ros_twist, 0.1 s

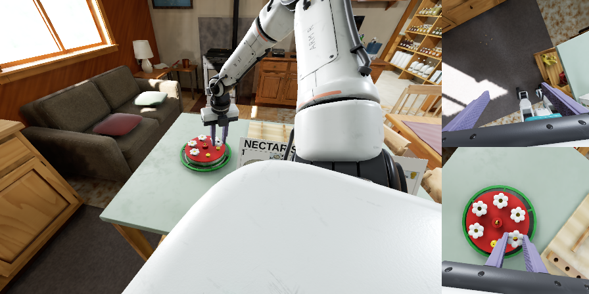R 382 -566 87, 11 -11 -99, -70 -71 1, 35. L 464 177 409, 0 0 -100, 0 -100 0, 128. Base. Head -62 40. Camera 110 -75 526, 36 -68 -64, -88 -47 0

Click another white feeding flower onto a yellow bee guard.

right_twist: {linear: {x: 0.000, y: 0.000, z: 0.000}, angular: {x: 0.00, y: 0.00, z: 0.00}}
right_gripper: {position: 0.025}
left_twist: {linear: {x: 0.000, y: 0.000, z: 0.000}, angular: {x: 0.00, y: 0.00, z: 0.00}}
left_gripper: {position: 0.128}
cmd_vel: {linear: {x: 0.000, y: 0.000}, angular: {z: 0.00}}
head: {pan: 0.00, tilt: 0.00}
